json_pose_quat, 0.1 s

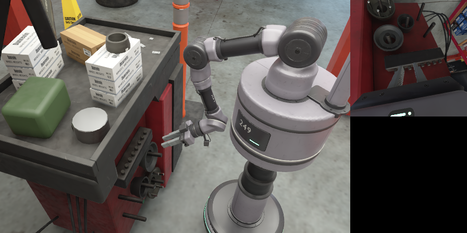R 293 -330 705, 67 -51 -54, 63 77 4, 32. Camera 753 394 1686, -42 -59 -69, -82 57 1
{"arm": {"position": [0.293, -0.330, 0.705], "rotation": [0.458, 0.303, 0.823, -0.144], "gripper": 0.032}}

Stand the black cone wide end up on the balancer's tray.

{"arm": {"position": [0.293, -0.330, 0.687]}}
